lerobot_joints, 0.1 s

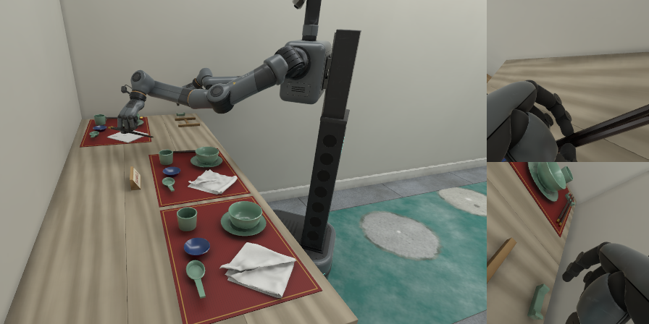R joints 48 29 -47 69 23 -49 10, 767 -150 863, 30 -31 -90, 83 55 9, 45, tips 17 4 124, 27 88 125, 6 44 75, -13 41 66. L joints 46 38 -25 57 13 -102 101, 651 481 889, 0 0 -100, 12 -99 0, 3, tips 17 -31 108, 25 -55 109, 6 -45 64, -14 -43 56. Torso joints 640. Base. Camera -177 1406 1319, 30 -85 -42, -93 -35 5
{"right_j1.pos": 48.3, "right_j2.pos": 29.1, "right_j3.pos": -47.0, "right_j4.pos": 69.3, "right_j5.pos": 22.8, "right_j6.pos": -48.9, "right_j7.pos": 9.7, "right_grip.pos": 47, "right_thumb_x.pos": 16.7, "right_thumb_y.pos": 4.4, "right_thumb_z.pos": 123.7, "right_index_x.pos": 27.3, "right_index_y.pos": 88.0, "right_index_z.pos": 125.0, "right_middle_x.pos": 5.6, "right_middle_y.pos": 43.9, "right_middle_z.pos": 74.7, "right_ring_x.pos": -13.1, "right_ring_y.pos": 40.6, "right_ring_z.pos": 66.3, "left_j1.pos": 45.6, "left_j2.pos": 37.8, "left_j3.pos": -25.0, "left_j4.pos": 56.7, "left_j5.pos": 12.7, "left_j6.pos": -101.9, "left_j7.pos": 101.2, "left_grip.pos": 3, "left_thumb_x.pos": 17.3, "left_thumb_y.pos": -30.9, "left_thumb_z.pos": 107.6, "left_index_x.pos": 24.7, "left_index_y.pos": -55.3, "left_index_z.pos": 108.8, "left_middle_x.pos": 5.6, "left_middle_y.pos": -45.0, "left_middle_z.pos": 63.5, "left_ring_x.pos": -13.6, "left_ring_y.pos": -43.1, "left_ring_z.pos": 56.4, "t1.pos": 639.8, "forward.pos": 0.0, "left.pos": 0.0, "turn_left.pos": 0.0}

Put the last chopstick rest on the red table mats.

{"right_j1.pos": 52.1, "right_j2.pos": 27.2, "right_j3.pos": -49.6, "right_j4.pos": 61.9, "right_j5.pos": 28.2, "right_j6.pos": -41.2, "right_j7.pos": 0.4, "right_grip.pos": 47, "right_thumb_x.pos": 16.6, "right_thumb_y.pos": 4.5, "right_thumb_z.pos": 123.7, "right_index_x.pos": 27.6, "right_index_y.pos": 87.5, "right_index_z.pos": 125.0, "right_middle_x.pos": 5.6, "right_middle_y.pos": 44.2, "right_middle_z.pos": 74.1, "right_ring_x.pos": -13.3, "right_ring_y.pos": 40.6, "right_ring_z.pos": 65.6, "left_j1.pos": 45.6, "left_j2.pos": 37.8, "left_j3.pos": -25.0, "left_j4.pos": 56.7, "left_j5.pos": 12.7, "left_j6.pos": -101.9, "left_j7.pos": 101.2, "left_grip.pos": 0, "left_thumb_x.pos": 18.5, "left_thumb_y.pos": -36.4, "left_thumb_z.pos": 105.7, "left_index_x.pos": 23.7, "left_index_y.pos": -49.7, "left_index_z.pos": 105.5, "left_middle_x.pos": 5.6, "left_middle_y.pos": -45.0, "left_middle_z.pos": 63.4, "left_ring_x.pos": -13.4, "left_ring_y.pos": -42.5, "left_ring_z.pos": 56.1, "t1.pos": 639.8, "forward.pos": 0.0, "left.pos": 0.0, "turn_left.pos": 0.0}
